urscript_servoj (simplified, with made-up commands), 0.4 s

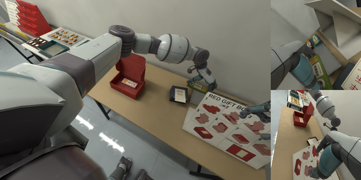R joints 68 88 -55 134 96 -53 -11, 463 -287 335, 0 1 -100, 57 82 1, 39, tips 21 17 153, 22 99 155, 8 54 93. L joints 92 19 -97 74 102 -44 -48, 757 -122 135, 15 1 -99, 3 100 1, 119, tips 21 18 150, 30 -131 153, 6 -132 154. Torso joints 534. Base. Camera 134 37 720, 49 30 -82, 52 -85 0
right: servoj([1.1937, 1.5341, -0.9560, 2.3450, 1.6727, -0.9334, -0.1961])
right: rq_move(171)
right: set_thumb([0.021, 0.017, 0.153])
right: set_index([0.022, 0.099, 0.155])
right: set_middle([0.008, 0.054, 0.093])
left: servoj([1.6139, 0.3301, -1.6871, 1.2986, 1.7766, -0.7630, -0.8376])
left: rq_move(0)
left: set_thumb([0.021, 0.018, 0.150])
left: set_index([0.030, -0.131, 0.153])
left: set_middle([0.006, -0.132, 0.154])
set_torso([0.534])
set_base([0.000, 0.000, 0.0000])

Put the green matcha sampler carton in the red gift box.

right: servoj([1.1955, 1.5341, -0.9544, 2.3452, 1.6729, -0.9364, -0.1956])
right: rq_move(170)
right: set_middle([0.009, 0.055, 0.093])
left: servoj([1.6244, 0.5445, -1.7167, 1.5418, 1.7411, -0.7358, -0.8044])
left: rq_move(10)
left: set_thumb([0.021, 0.013, 0.152])
left: set_index([0.030, -0.127, 0.154])
left: set_middle([0.006, -0.129, 0.154])
